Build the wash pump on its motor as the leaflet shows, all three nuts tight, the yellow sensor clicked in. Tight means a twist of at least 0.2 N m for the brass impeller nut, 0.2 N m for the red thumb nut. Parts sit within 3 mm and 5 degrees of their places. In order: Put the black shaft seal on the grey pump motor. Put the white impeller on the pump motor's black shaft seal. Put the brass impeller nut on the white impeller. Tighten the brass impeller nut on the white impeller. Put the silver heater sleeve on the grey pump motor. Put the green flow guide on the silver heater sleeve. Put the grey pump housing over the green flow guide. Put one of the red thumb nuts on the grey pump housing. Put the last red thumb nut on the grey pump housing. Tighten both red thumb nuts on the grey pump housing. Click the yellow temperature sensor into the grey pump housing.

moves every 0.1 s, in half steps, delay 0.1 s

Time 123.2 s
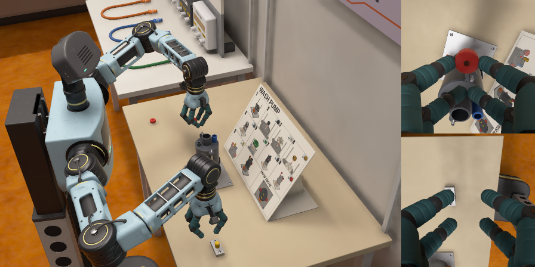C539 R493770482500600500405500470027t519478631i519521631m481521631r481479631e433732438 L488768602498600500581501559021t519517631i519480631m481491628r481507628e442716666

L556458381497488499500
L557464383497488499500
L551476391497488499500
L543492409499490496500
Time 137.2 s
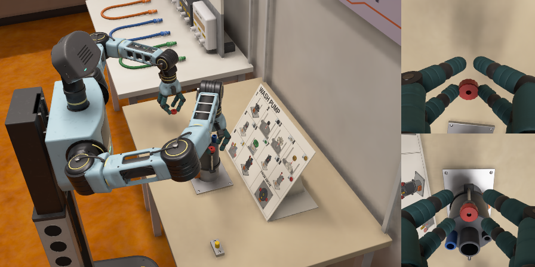C539 R500770571500600500405500470030t519477631i519523631m481523631r481477631e478721498 L462790656500600500589500545007t519513629i519490628m481483631r481519631e393735689

L579438411499484498500e617446477
L573440405499484498500
L567442399499484498500
L558442391499484498500
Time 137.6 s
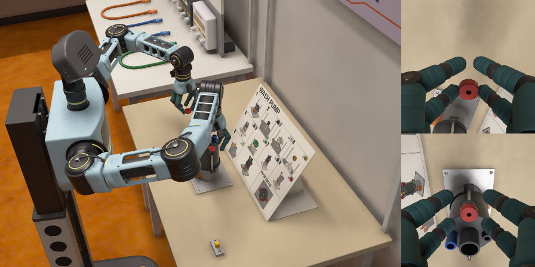C539 R500770571500600500405500470030t519477631i519523631m481523631r481477631e478720498 L476779641500600501585500553007t519513629i519490628m481483631r481519631e414726686

L549444386499484498500
L537450381499484498500
L526458379499484498500e578456431
L511474386499486498500
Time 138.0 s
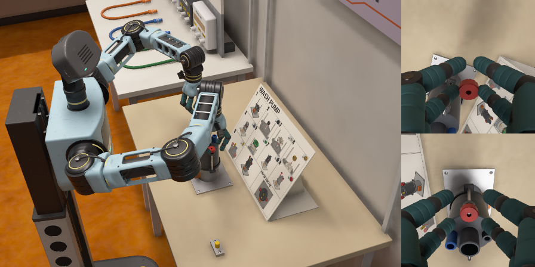C539 R500770571500600500405500470030t519477631i519523631m481523631r481477631e478720498 L486769622500600501579499561007t519513629i519490628m481483631r481519631e432719676

L502490402497488499500
L496512434497492499500
L496524465
L496524489
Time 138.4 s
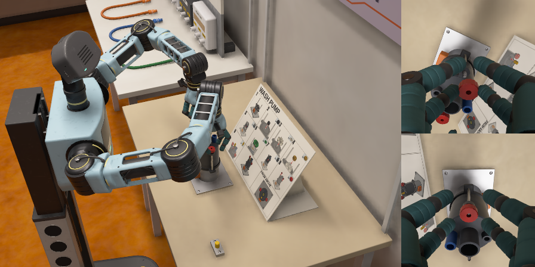C539 R500770571500600500405500470030t519477631i519523631m481523631r481477631e478720498 L487766605500600501574499567007t519513629i519490628m481483631r481519631e442714666

hold
hold
hold
hold
